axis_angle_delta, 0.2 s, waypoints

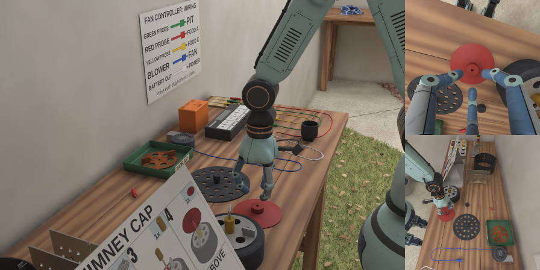R 314 58 73, 0 1 -100, 19 98 1, 40, tips 0 -28 147, 24 14 147, -24 14 147. Base. Camera 12 854 618, 45 -79 -42, -88 -48 -4

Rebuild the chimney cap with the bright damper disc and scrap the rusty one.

position: 0.0 0.0 -0.4; rotation: -0.82 -0.55 0.14 0.5; gripper: 3.9; thumb: 0.0 0.0 0.0; index: 0.0 0.0 0.0; middle: 0.0 0.0 0.0
base: 0.0 0.0 0.0
